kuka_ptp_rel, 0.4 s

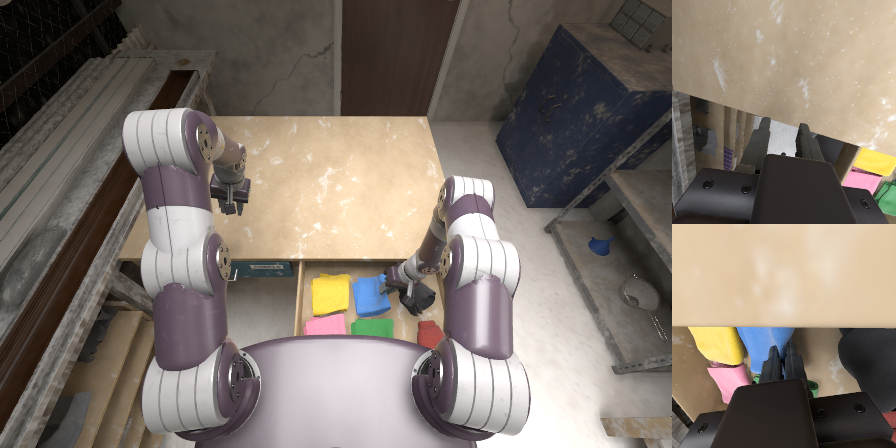R joints 11 75 13 96 86 24 -99, 381 -161 742, -1 41 -91, 1 -91 -41, 10. L joints 7 59 -22 104 155 -36 -166, 530 301 990, 6 26 -96, 1 -96 -26, 35. Torso joints 785. Base. Head 0 55. Camera 16 0 1650, 57 0 -82, 0 -100 0

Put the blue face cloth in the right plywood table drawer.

R: PTP_REL {A1 -2.04, A2 1.68, A3 1.98, A4 -3.56, A5 4.86, A6 -4.45, A7 -2.53}
R: GRIP(5.9)
